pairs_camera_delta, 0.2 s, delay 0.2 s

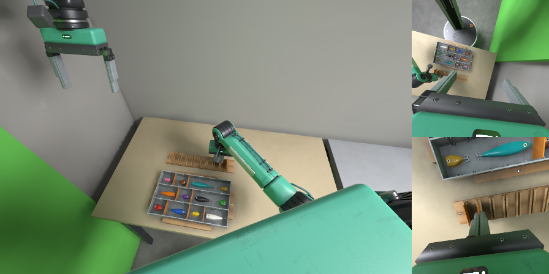R 71 111 892, 0 64 77, -99 -13 10, 1. L -281 -127 451, -5 82 57, -100 -9 4, 110. Base. Head -19 50. Camera 1648, 0 -63 -77

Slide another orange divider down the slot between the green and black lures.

R: position x=-6 y=+11 z=-43 grip=-1 | L: position x=+0 y=+0 z=+0 | base forward=+0 left=+0 turn_left=+0.0
